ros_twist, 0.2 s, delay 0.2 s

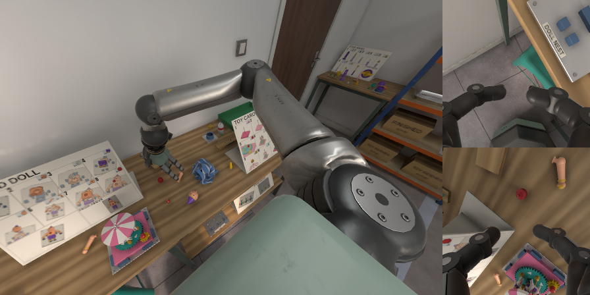R 578 -68 180, 36 12 -92, -74 -57 -36, 37, tips 0 -28 145, 23 99 132, 0 27 146, -23 98 133. L 275 598 72, 26 36 -89, 82 -58 1, 20, tips 0 20 129, 23 -103 129, 0 -18 130, -23 -103 129. Base. Head -38 46. Camera 117 -47 676, 55 -43 -72, -62 -79 0

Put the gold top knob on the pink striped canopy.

right_twist: {linear: {x: 0.066, y: -0.108, z: -0.012}, angular: {x: 0.22, y: 0.09, z: -0.70}}
right_gripper: {position: 0.038}
right_thumb: {thumb_x: 0.000, thumb_y: 0.000, thumb_z: 0.000}
right_index: {index_x: 0.000, index_y: 0.000, index_z: 0.000}
right_middle: {middle_x: 0.000, middle_y: 0.000, middle_z: 0.000}
right_ring: {ring_x: 0.000, ring_y: 0.013, ring_z: -0.009}
left_twist: {linear: {x: 0.000, y: 0.000, z: 0.000}, angular: {x: 0.00, y: 0.00, z: 0.00}}
left_gripper: {position: 0.021}
left_thumb: {thumb_x: 0.000, thumb_y: 0.000, thumb_z: 0.000}
left_index: {index_x: 0.000, index_y: 0.000, index_z: 0.000}
left_middle: {middle_x: 0.000, middle_y: 0.000, middle_z: 0.000}
left_ring: {ring_x: 0.000, ring_y: 0.000, ring_z: 0.000}
cmd_vel: {linear: {x: 0.000, y: 0.000}, angular: {z: 0.00}}
head: {pan: 0.00, tilt: 0.00}
